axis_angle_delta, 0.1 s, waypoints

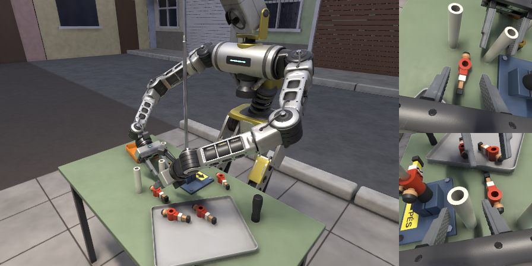R 438 -97 683, 0 82 -57, 100 0 0, 54. L 498 -5 702, 0 -70 -71, -100 -1 0, 51. Base. Camera 913 600 1224, -64 -65 -41, -71 70 1

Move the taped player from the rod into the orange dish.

right position: 0.0 0.0 0.4; rotation: -0.39 -0.19 -0.90 0.5
left position: 0.1 0.0 0.1; rotation: -0.78 0.27 -0.56 0.2
base: 0.0 0.0 0.0
